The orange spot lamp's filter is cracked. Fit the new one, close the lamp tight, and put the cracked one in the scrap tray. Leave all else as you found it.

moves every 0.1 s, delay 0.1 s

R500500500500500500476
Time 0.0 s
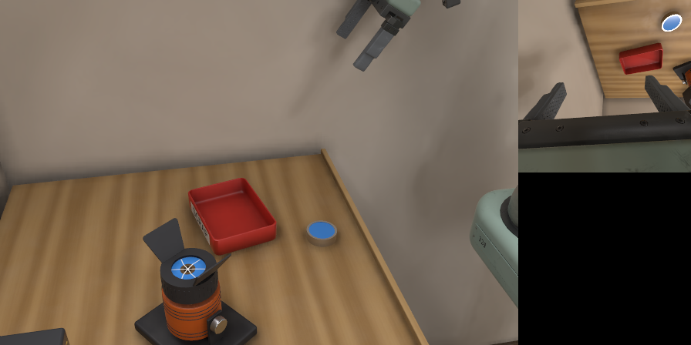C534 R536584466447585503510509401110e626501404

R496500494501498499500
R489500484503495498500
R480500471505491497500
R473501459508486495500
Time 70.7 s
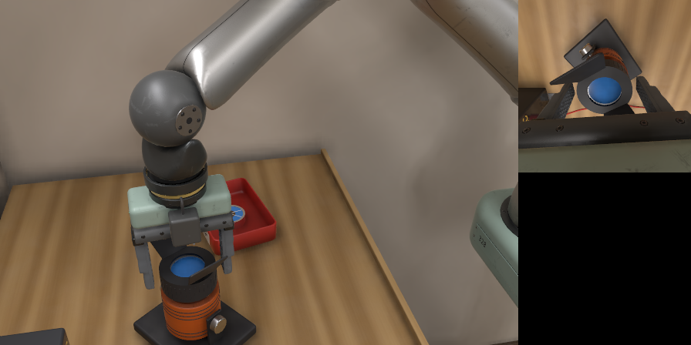C534 R475621373500600500597500525086e542533426

R500498500
R500486500
R500472500500498500500
R500463500500490501500
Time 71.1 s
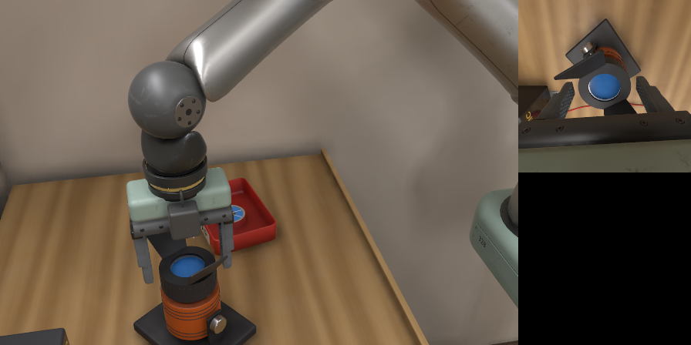C534 R475617373500600500597500525086e543532426

R500462500500480500500e507494505
R500475500500465500500e500503509
R499492500500453500500e495509511
R500500500500448500500e492511511
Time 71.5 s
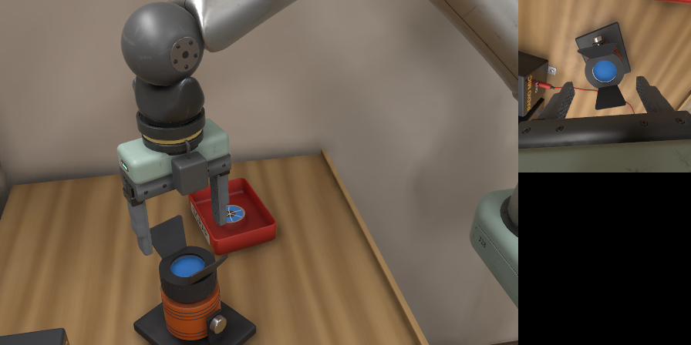C534 R475604373499600500579501562086e545530428

R500501500500447500500
R500501500501447500500e491513511
R500501500501447500500
R500501501500447500500
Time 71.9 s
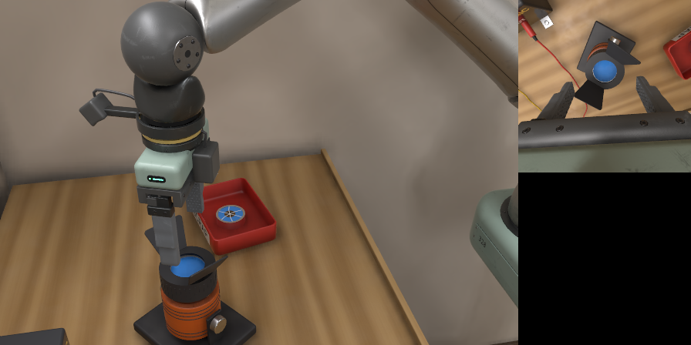C534 R475604373500600500510500600086e542535433

R500500500500446500500e492514510
R500500500500446500500
R499500500500447500500e492515508
R500500500501447500500
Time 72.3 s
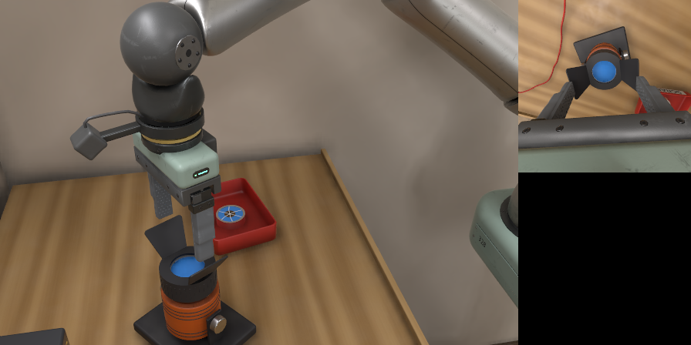C534 R475604373500600500434500575086e539541437

R500501500501447500500e492514506
R500500500500447500500
R500500500500447500500e493515506
R500500499500447500500
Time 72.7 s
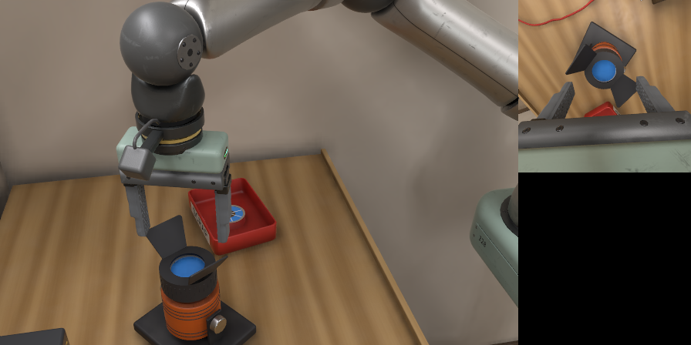C534 R475604373500600500400500504086e536547440

R500500500500447500500e494514504
R501500500500447500500
R500503500500449500500e494513503
R500516500500459500500
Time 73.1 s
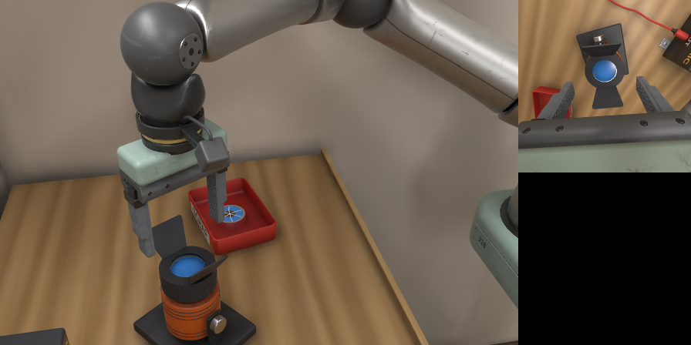C534 R475604373500600500428500430086e533553442

R500530500500472500500
R500534500500486500500e494519506
R500531500e495517505
R499522500e497511503
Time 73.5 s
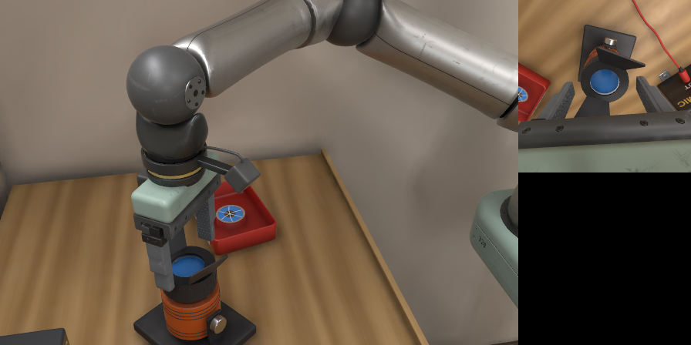C534 R475617373500600500457500410086e530560445

R500512500e498506502
R500505500
hold
hold
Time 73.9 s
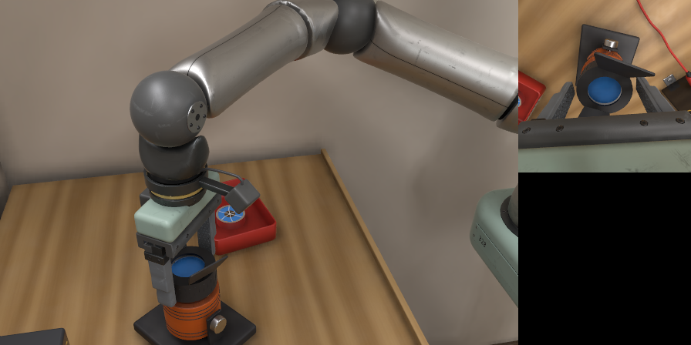C534 R475622373500600500457500410086e529564445

hold
R500500500500500500460
R500500500500500500460
R500500500500500500460
R500500500500500500490
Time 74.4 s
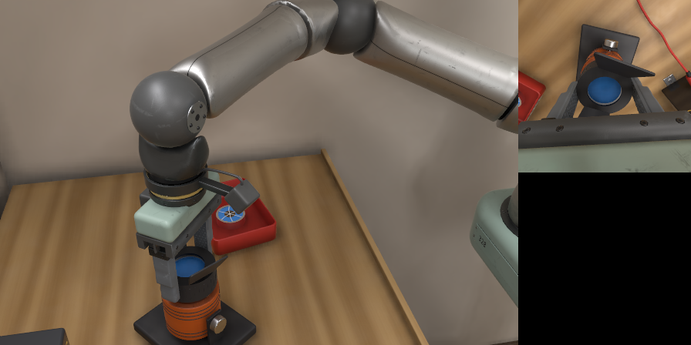C534 R475621373500600500457500410069e529564445

R500500500500507500490
R500500500500519500490
R500500500500531500500e502493498
R500500500500542500500
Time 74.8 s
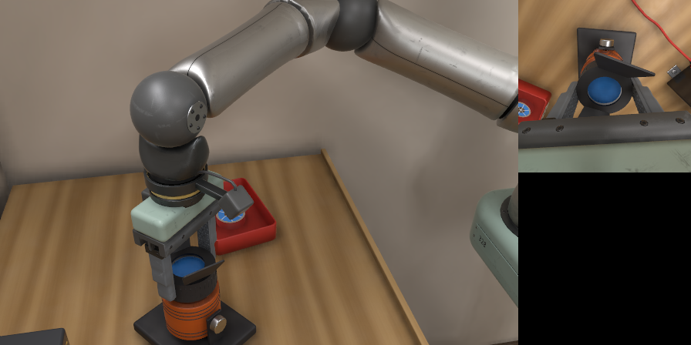C534 R475622373500600500440500420069e530563445

R500500500500548500500e503490497
R500500500500549500500
R500500500500549500500e504488496
R500500500500549500500
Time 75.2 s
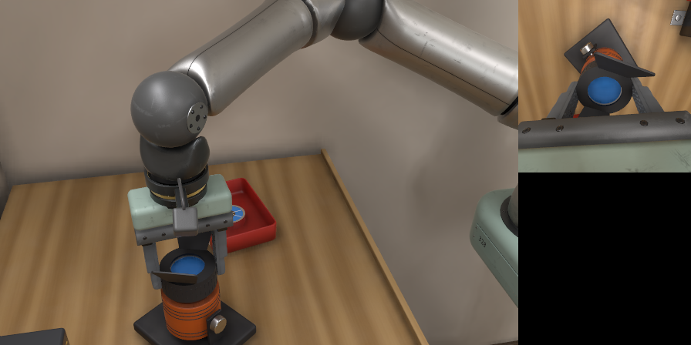C534 R475622373500600500402500480069e531558444

R500500500500550500500e504489495
R500500500500550500500
R500500500500550500500e504488494
R499500500500549500500
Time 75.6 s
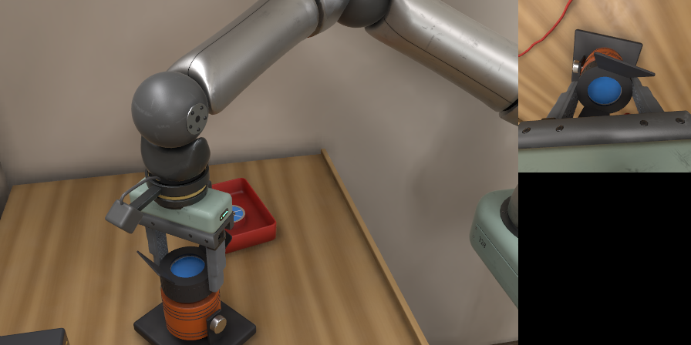C534 R475622373500600500415500553069e533552442

R499500500500549500500e504488493
R499500500500550500500
R499500500500550500500e505487492
R499500500500550500500
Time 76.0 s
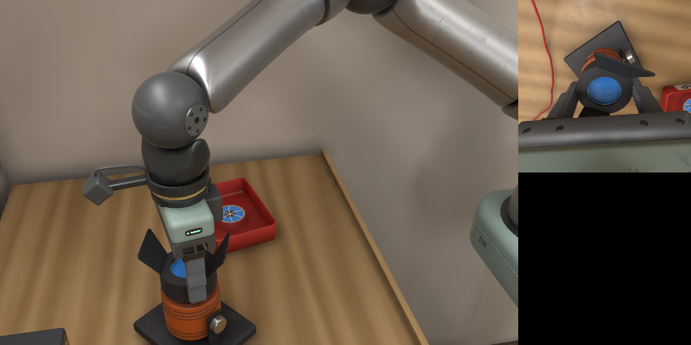C534 R475622373500600500475500597069e535547439

R499500500500549500500e506488491
R499500500500549500500
R499500500500550500500e506488490
R499500500500550500500
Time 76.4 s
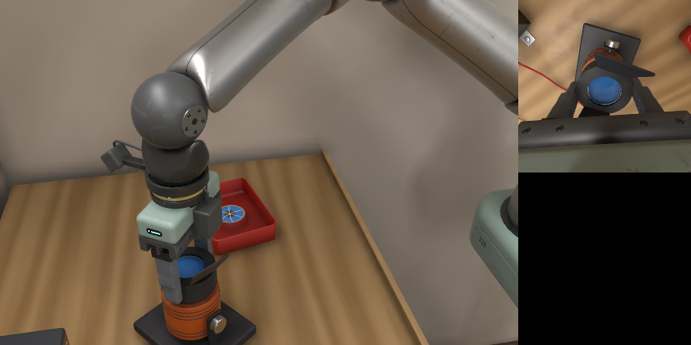C534 R475622373500600500548500588069e538541434

R499500501500549500500e506489490
R499500501500550500500
R499500501500550500500e507489489
R499500501500549500500
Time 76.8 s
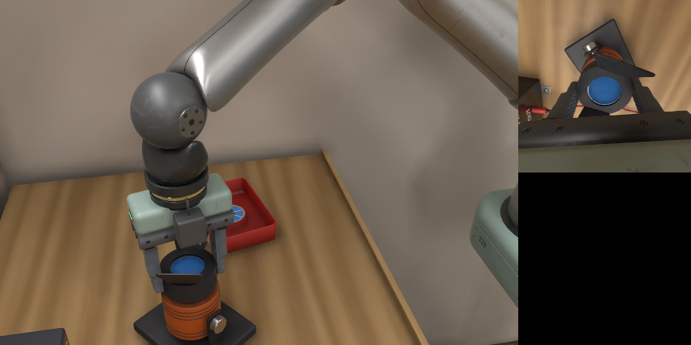C534 R475622373500600500595500531069e540536429

R500500501500545500500e506491489
R500500501501537500500
R500500501501525500500
R500500501501511500500
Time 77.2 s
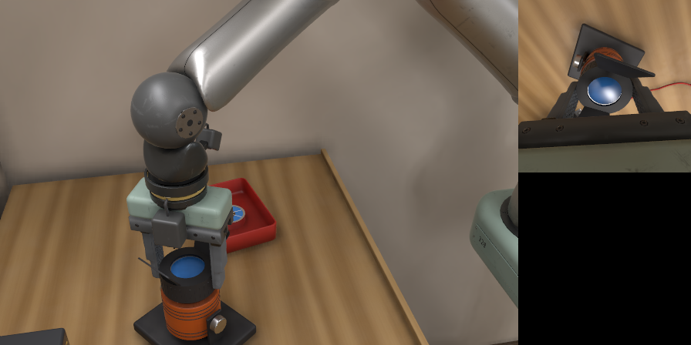C534 R475622373500600499595500469069e543532425

hold
hold
R500499501501500500517
hold
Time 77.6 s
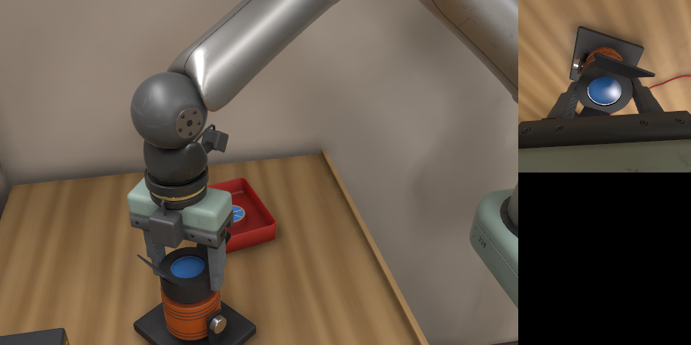C534 R475622373500600499593500464069e543532424

hold
hold
R500498499
R500486500e503497503
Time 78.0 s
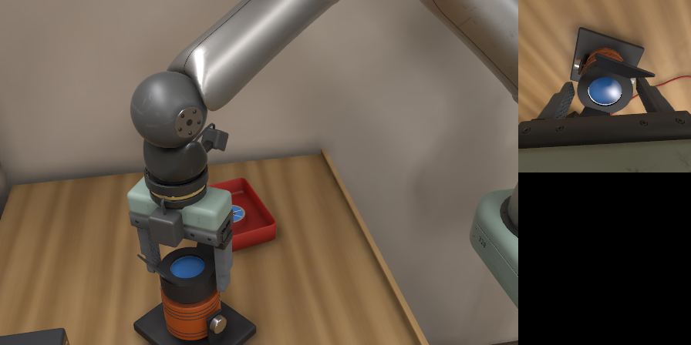C534 R475622373500600500593500464086e543531423

R500472500500498500500
R500463500500490500500
R501462499500479500500
R501476500500464500500e501500509
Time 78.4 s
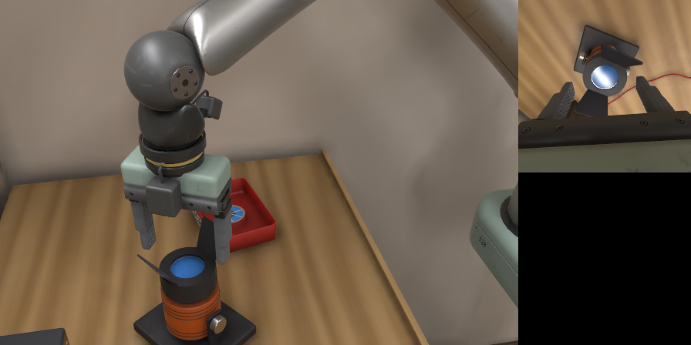C534 R475609373500600500597500475086e546529424

R500492500500452500500e494508513
R499500501500447500500e492511513
R500500500500445500500
R501501500500445500500e491513512
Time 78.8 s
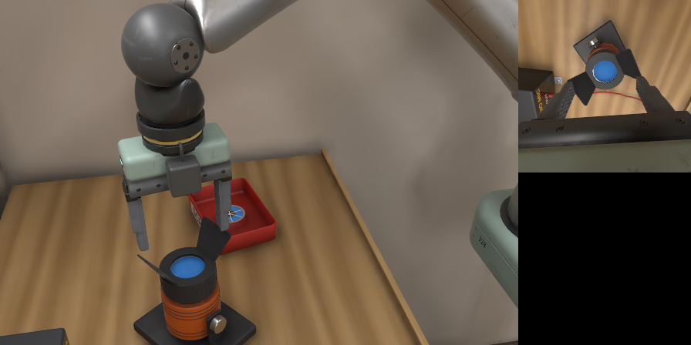C534 R475605373499600500589501545086e545530429

R500501500500445500500
R500500500501445500500e491514511
R500500499501445500500
R499501500500445499500
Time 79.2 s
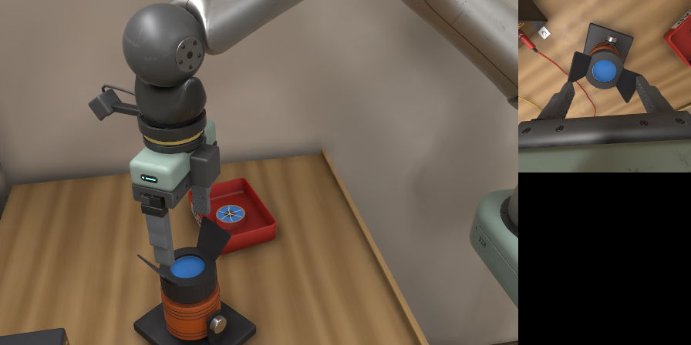C534 R475605373499600500525500597086e542536434

R500500501500446499500e492515510
R500500500500446500500
R500501500500445500500e492515508
R500500499500445500500
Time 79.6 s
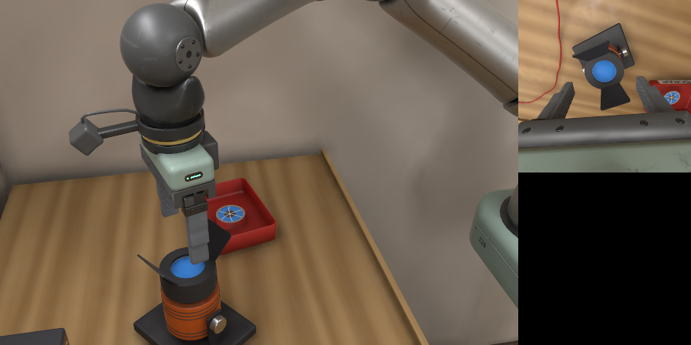C534 R475605373500600500445500584086e538542438

R500500500500445500500e493515507
R501500500500445500500
R500501500500445500500e493514505
R500500500500445500500
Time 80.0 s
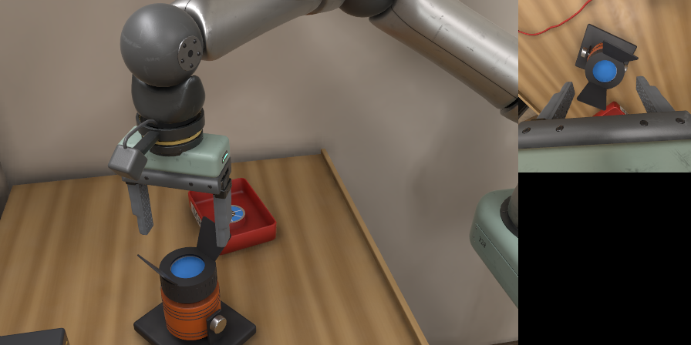C534 R475605373500600500401500515086e535548441

R500500500500445500500e494514504
R500500500500446501500
R500500500500446501500e494514503
R500500500500445500500
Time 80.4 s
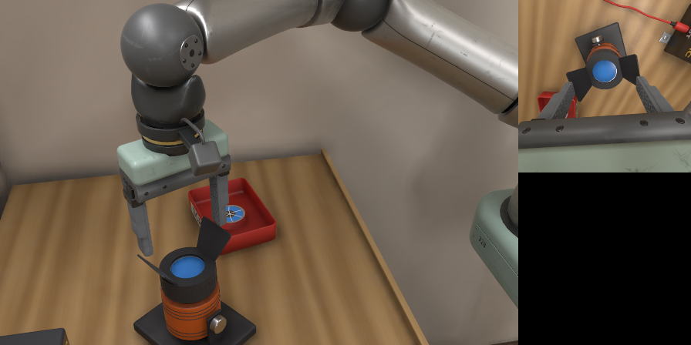C534 R475605373500600500422499437086e533554443

R500501500501445500500e494513501
R500500500501445500500
R500503499500448500500e495512501
R500516500500462500500
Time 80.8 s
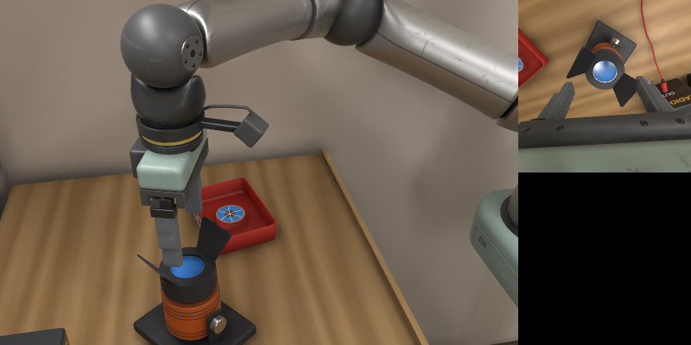C534 R475605373500600500495500400086e530560443

R500530500500478500500
R500534500500490500500e496519506
R500531500e496518505
R500522500
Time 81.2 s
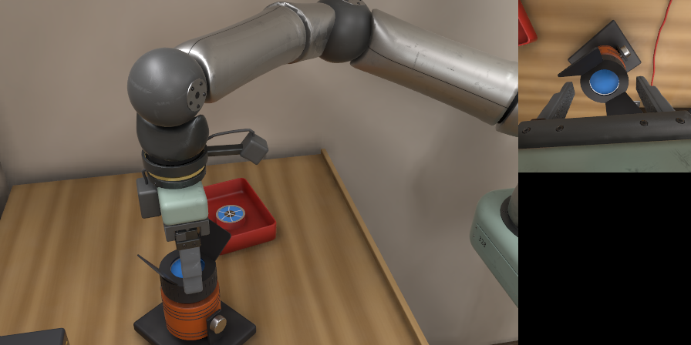C534 R475617373500600500525500403086e528567445

R500512500
R500505500
hold
hold
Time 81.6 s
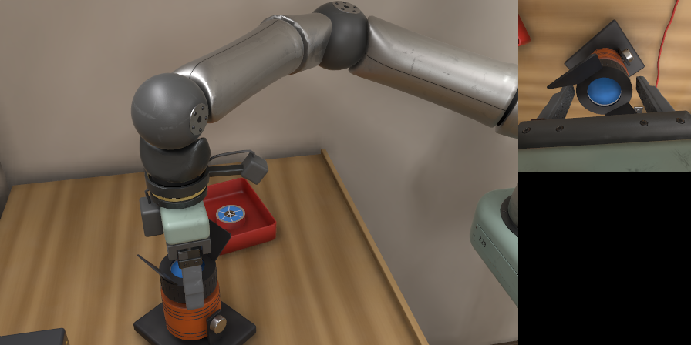C534 R475622373500600500525500403086e527570446

R500500500500500500460
R500500500500500500460
R500500500500500500460
R500500500500500500490
R500500500500502500490
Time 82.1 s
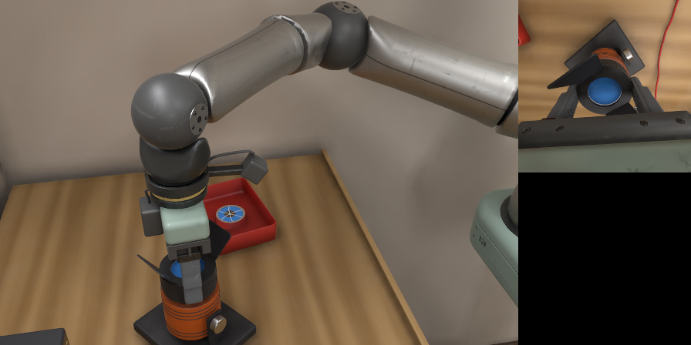C534 R475622373500600500525500403068e527570446

R500500500500512500490
R500501500500525500500e501497500
R500501500500538500500
R500502500500547500500e502494500
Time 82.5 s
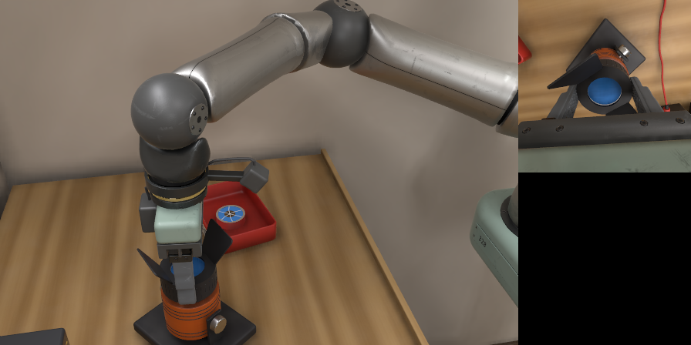C534 R475622373500600500498500400068e528569446

R500502500500550500500
R500503500500551500500e503492500
R500503500500551500500
R500503500500551500500e503492499
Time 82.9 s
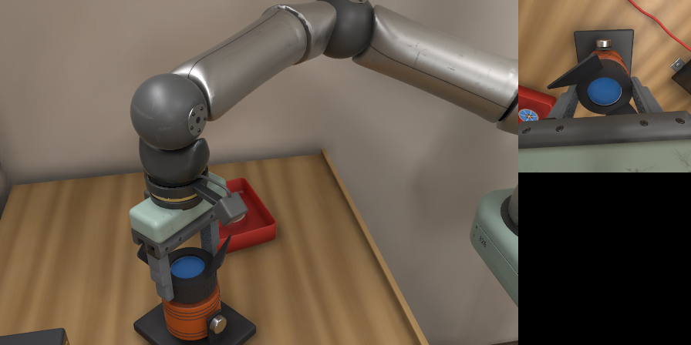C534 R475622373500600500429500429068e529566445

R500504500500551500500
R500504500500551501500e503491499
R500505500500551501500e503492499
R500505500500551500500e504490498
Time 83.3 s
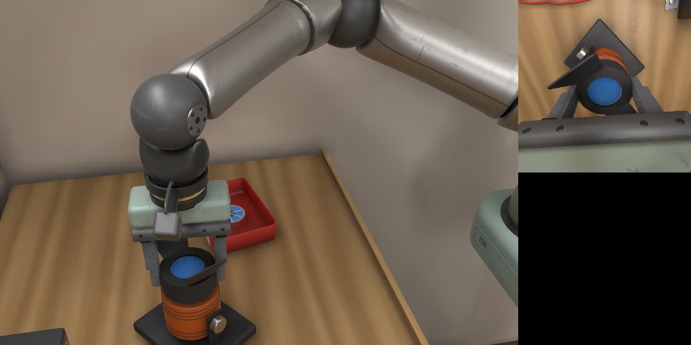C534 R475622373500600500400500500068e530561445

R500505500500551500500e504489497
R500505500500551500500e504489497
R500505500500551500500e504489496
R500505500500551500500e504489496
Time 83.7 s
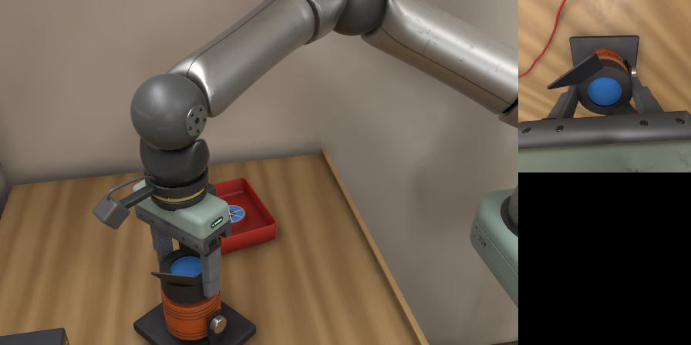C534 R475622373500600500429500570068e532556443

R500505500500551500500e504489495
R500505500500551500500e505488494
R500505500500551500500e505488493
R500505500500551500500e505488493
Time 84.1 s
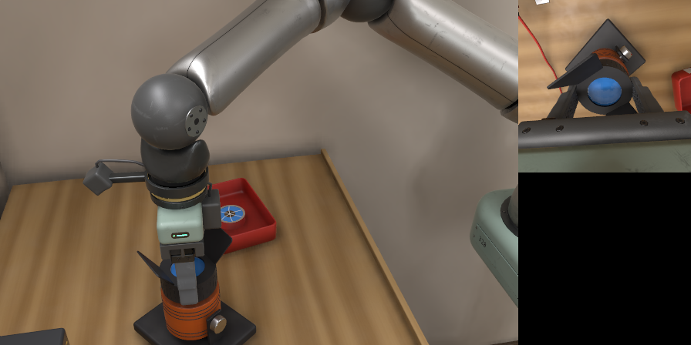C534 R475622373500600500499500600068e534550440

R500505500500550500500e504488492
R500505500500549500500e504489492
R500505500500543500500e504490492
R500505500500535500500e504492493
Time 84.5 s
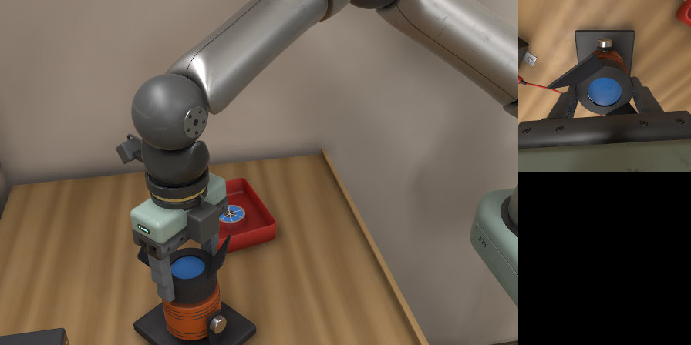C534 R475622373500600500567500574068e536544437

R500505500500527500500e502494494
R500505500500521500500e501496496
R500505500500516500500
R500505500500512500500
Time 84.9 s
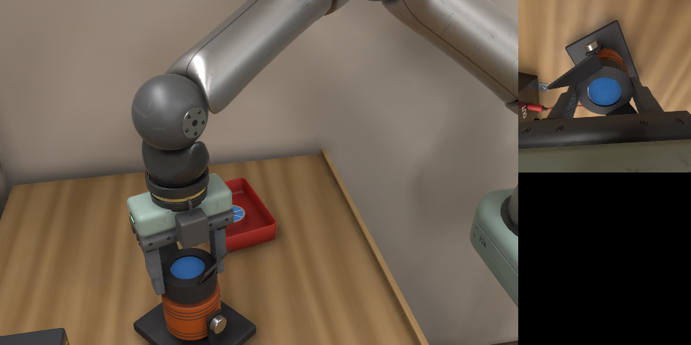C534 R475622373500600500591500543068e538541434

R500505500500510500500
R500505500500509500500
R500505500500506500500
hold
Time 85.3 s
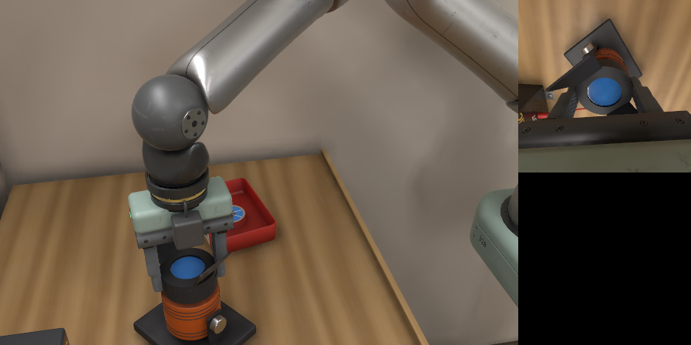C534 R475622373500600500595500530068e538540433

hold
R500504500500506500500
R500504500500510500500
hold
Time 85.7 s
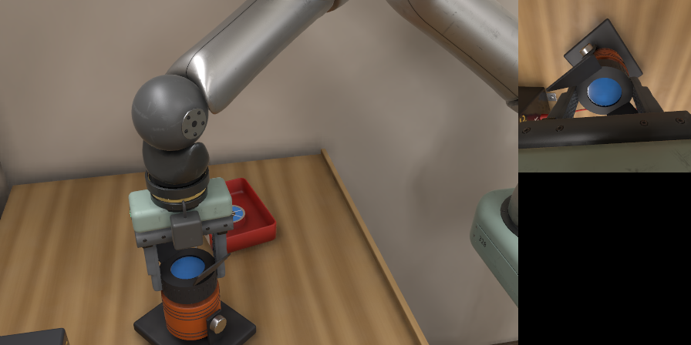C534 R475622373500600500597500525068e539539433

R500504500500504500500
hold
hold
R500502500500502500518
R500500500500500500500
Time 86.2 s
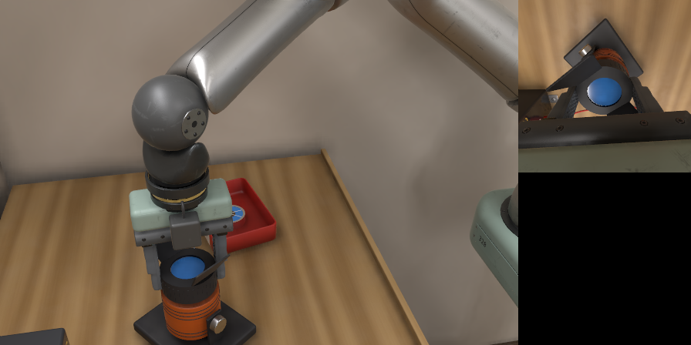C534 R475622373500600500597500523070e539539432

hold
R500496500
R500486500e503497502
R500474500e506493501
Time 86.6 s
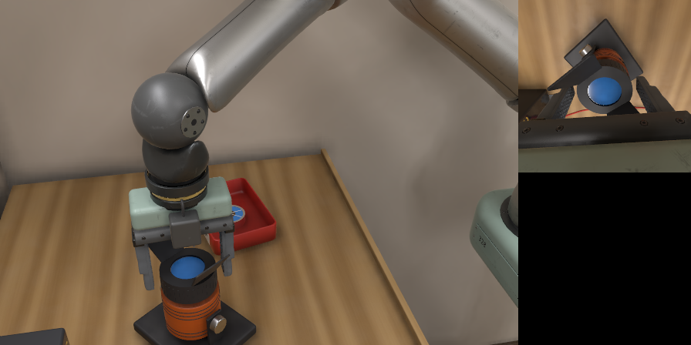C534 R475621373500600500597500523086e539538432

R500466500e508489499
R500463500500497501500e511487500
R502464501499482509500e519482510
R504466502498466517500e528477522
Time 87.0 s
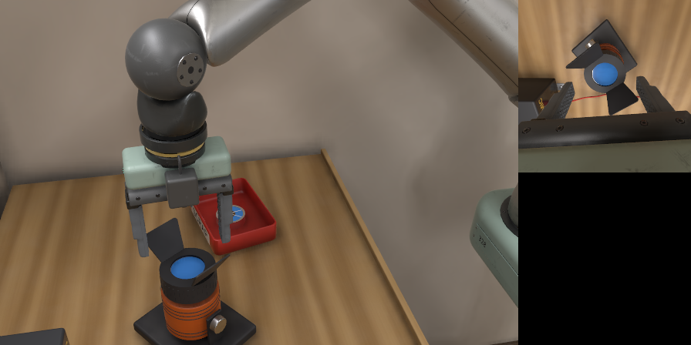C534 R475606373497600499596503528086e542534432

R509469503500459521500e535476528
R512474504503458523500e538478529
R515480504505464520500e537481525
R516485504505473516500e531485519
